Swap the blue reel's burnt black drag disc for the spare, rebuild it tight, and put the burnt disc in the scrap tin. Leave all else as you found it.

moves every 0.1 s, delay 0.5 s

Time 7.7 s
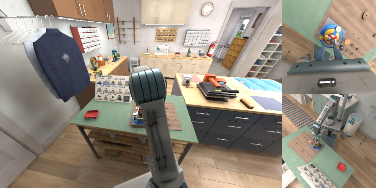C535 R499625393501600500583499556030e507535309

hold
R503501500
R504501500
hold
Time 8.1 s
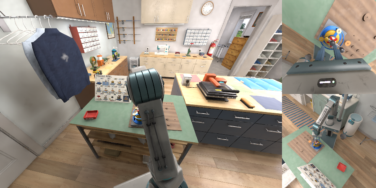C535 R497626393500600500582500557030e504536308

hold
hold
hold
R505504499
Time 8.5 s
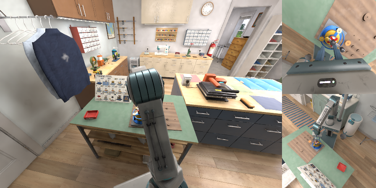C535 R497626393500600500582500557030e505536309

R509509501
R510518501
R508523501
R505523500
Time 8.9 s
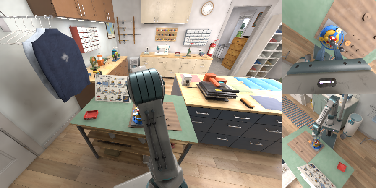C535 R497626393500600500582500557030e504536308

R503519500
R502513498
R501508499
R501504499
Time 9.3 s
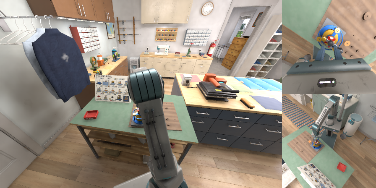C535 R500629394500600500582500557030e505537310

hold
hold
R501500499500500500470
hold
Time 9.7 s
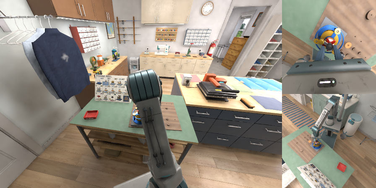C535 R501637394500600500582500557030e504538313

hold
hold
hold
hold
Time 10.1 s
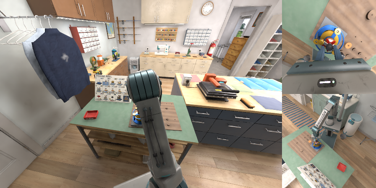C535 R501638394500600500582500557030e503538313

R500500498500475500500
R500500498500451500500
R499500498500438501500
R499500497500437501500
R499500497500437501500
R499500496500437501500e507503510
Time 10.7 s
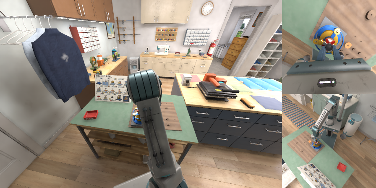C535 R501638394501600500581499558024e503539313

R498500495500437501500
R498500495500441501500
R499500495500461501500
R499500494
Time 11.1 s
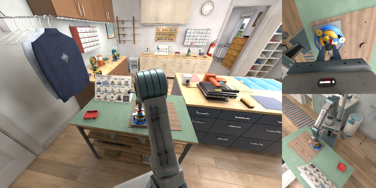C535 R501638394501600500511500599024e508538314

hold
hold
R501500498500500500500
hold
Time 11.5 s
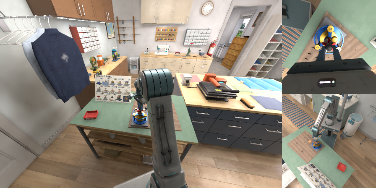C535 R501638394501600501440500580024e513537314

hold
hold
R501500498500500500500
hold
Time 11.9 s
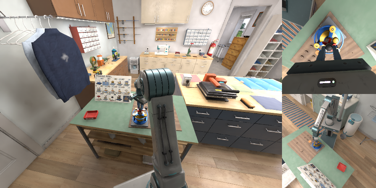C535 R501638394501600502430499571024e514537314

hold
hold
R501500498499504501515
R500500495499523501506
R499500494499544501500
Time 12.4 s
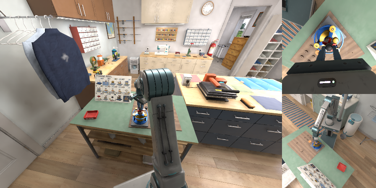C535 R501638395501600502430500571024e514537315

R499500495499557501500
R500501498500560500500
R502501499500560500500
R502501498499559500500
R502501498499559500500e481509507
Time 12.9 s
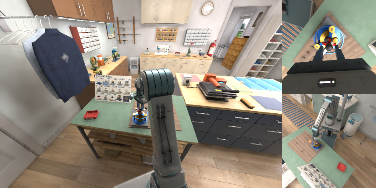C535 R501638395501600501439500579037e513537315

R501501498500556500500
R500500499500537500500
R501500499500511500470
R502500500500478500500
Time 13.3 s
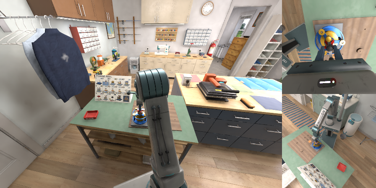C535 R501638394500600501516499599030e509537313

R500500498500453500500
R499500498500440500500
R499500497500437500500
R498500497500437500500
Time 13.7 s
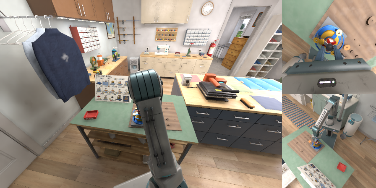C535 R501638394500600501577499563030e504538313

R498500496500437500500
R498500495500437500500e507504510
R498500495499441501500e506504510
R498500494499462501500
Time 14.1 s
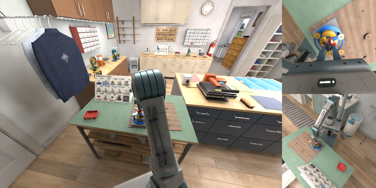C535 R501638394501600501547499588022e508538313

R499500494499488501514
R499500494499520501508
R499500496499546500500
R502501500499559500500
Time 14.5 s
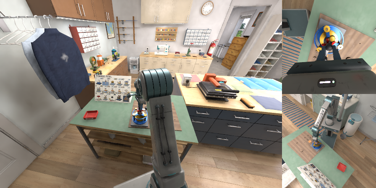C535 R501638394501600501452499588022e513537314

R503501500499562500500
R504501499500562500500
R502501498500562500500
R500501498500562500500e481508506
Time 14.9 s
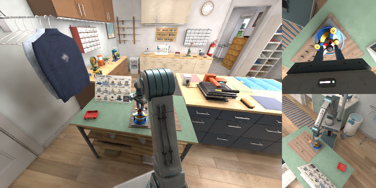C535 R501638394500600501434499575036e514537314

R500501499500558500500
R501501500500537500500
R502500499500511500470
R502500499500479500500
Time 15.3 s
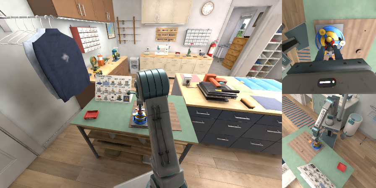C535 R501638394500600500502500600030e509538314

R500500498500454500500
R500500498500440500500
R499499497500437500500
R499499497500436500500e508504510
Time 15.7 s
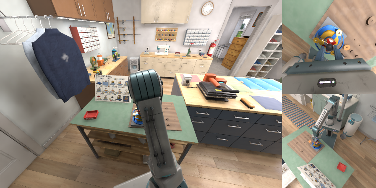C535 R501638394500600501577499563030e504538313

R499499496500437500500
R499499496500437500500
R499499495500441501500
R499499495499461501500
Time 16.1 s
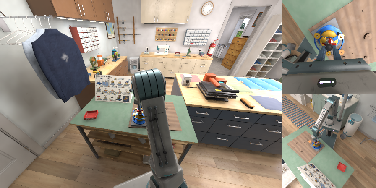C535 R501638394500600501537499593024e508538313

R499499494499483501500
hold
hold
R501500498500500500500
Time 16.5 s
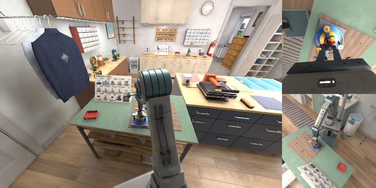C535 R501638394501600501463499593024e512537314

hold
hold
hold
R501500498500500500500
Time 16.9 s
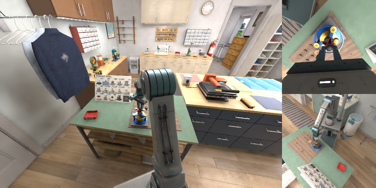C535 R501638394501600501426500567024e515537314

hold
hold
hold
hold
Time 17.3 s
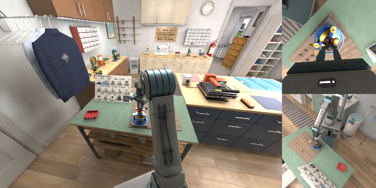C535 R501638395501600501426500567024e515537315

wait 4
R500500496499523501514
R500499494499548501506
R500499495499561501500
R500500498500562500500
R502501499500562500500
R502501499500562500500
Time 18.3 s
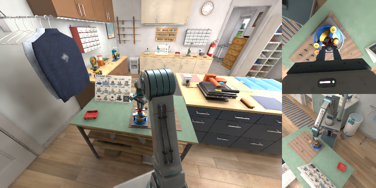C535 R501638395501600501428500569025e515537315

R501501499499563500500e480509507
R501501499499559500500
R500501499500538500500
R501500499500511500470
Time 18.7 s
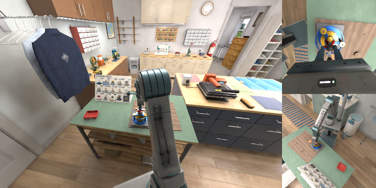C535 R501638394500600501503499600030e511537314

R502500499500478500500
R500500498500453500500
R500500498500440500500
R499500498500438500500
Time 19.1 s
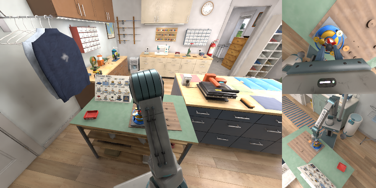C535 R501638394500600500576500565030e505538313

R499500497500438500500
R499500496500437501500
R498499496500437501500e507504510
R498499495500441500500
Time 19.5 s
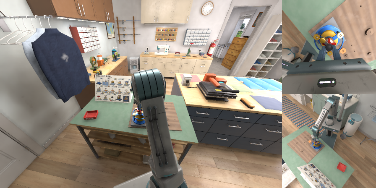C535 R501638394500600500548499588023e507538313

R499499495500461500500
R499499495500488501514
R499500495499521501507
R499500495499546501500
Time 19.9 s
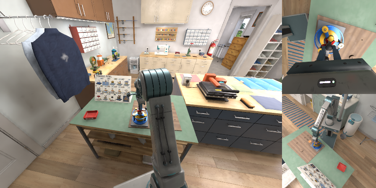C535 R501638394500600501463500593023e512537314

R501501499499559500500
R503501499500562500500
R503501499500562500500
R502501499500562500500
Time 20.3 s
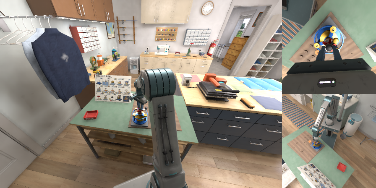C535 R501638394501600501430500571034e514537314

R500501499500562500500e481508507
R501501499500558500500
R501500498500537500500
R501500499500511500470
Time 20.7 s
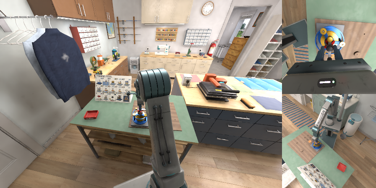C535 R501638394500600501504499600030e511537314

R501500499500478500500
R500500499500453500500
R500500499500440501500
R499500498500438501500
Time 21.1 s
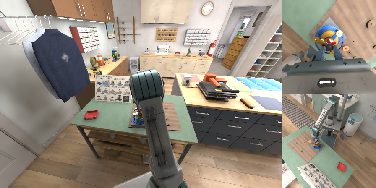C535 R501638394500600501576499565030e506538313

R499500497500437500500e507504510
R498500497500437500500
R498500496500437500500
R498500495500441501500
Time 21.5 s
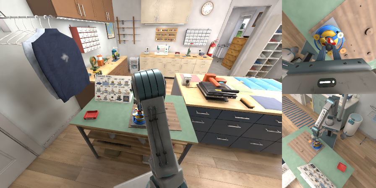C535 R501638394501600501548499588023e507538313

R499500495499461501500
hold
R499500494499497500500
hold
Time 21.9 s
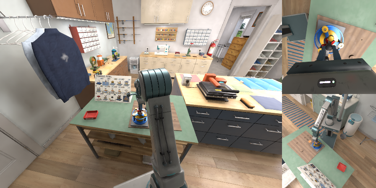C535 R501638394501600501464499593023e511537314

R500500494
hold
R500500498500500500500
hold
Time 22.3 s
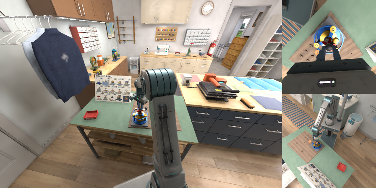C535 R501638394501600501427500568023e515537314

hold
R500500497
R501500498
hold
hold
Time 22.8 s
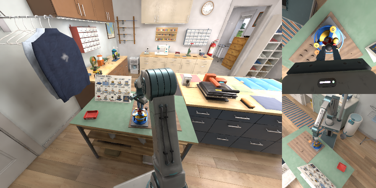C535 R501638395501600502427499568023e515537314

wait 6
R500500496499524501514
R500500494499548501508
R500500494499560500500
R500500498499561500500
R501501499499562500500
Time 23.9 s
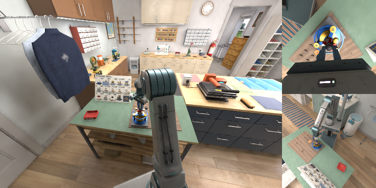C535 R501638395501600502427499568023e515537315

R502501499500562500500
R501501499500562500500
R501501499500558500500e481509507
R501501499500538500500
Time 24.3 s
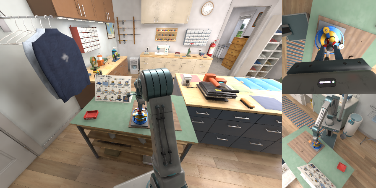C535 R501638394500600501482499598031e513537314

R500500499500511500469
R501500499500478500500
R501500498500453500500
R501500498500441500500
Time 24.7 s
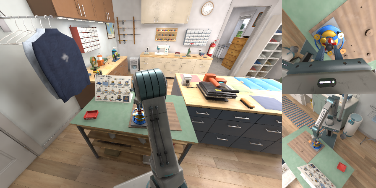C535 R501638394500600501564499577031e508538313

R500500498500438500500
R500499497500437500500
R499499497500437500500
R499499496500438500500
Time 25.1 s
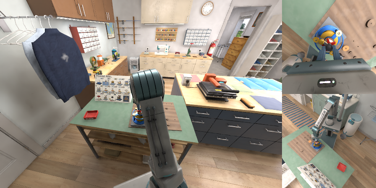C535 R501638394501600501565499576023e506538313

R499499496500442500500e506504511
R499499495499462501500e502505510
R500499495499488501515
R500499495499520501507
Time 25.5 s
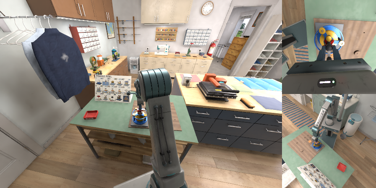C535 R501638394501600501484499599023e511537314

R500499497500546500500
R501501500499559500500
R502502500499562500500
R503501499500562500500
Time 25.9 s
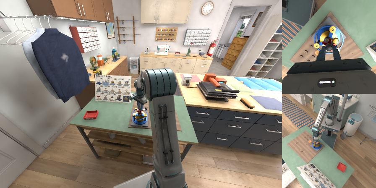C535 R501638394501600501428500569025e515537314

R501501498500562500500
R500501499500562500500
R501501499500558500500e481508507
R501501499500537500500
